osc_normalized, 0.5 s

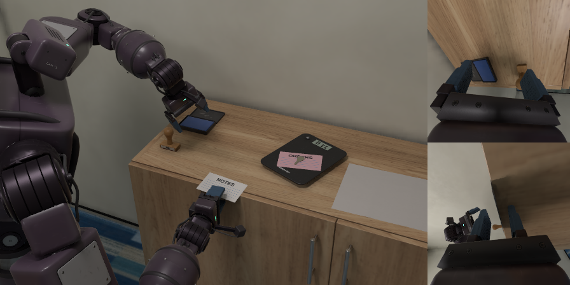R 557 30 -2, 64 77 -1, -1 -1 -100, 36. L 559 274 121, 34 8 -94, -91 -23 -35, 94. Camera 232 -1046 940, 24 79 -56, 95 -32 -5

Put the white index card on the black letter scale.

[0.020, 0.019, 0.000, 0.000, 0.000, -0.001, 1.00, 0.002, -0.003, 0.000, 0.000, 0.000, -0.001, -1.00]
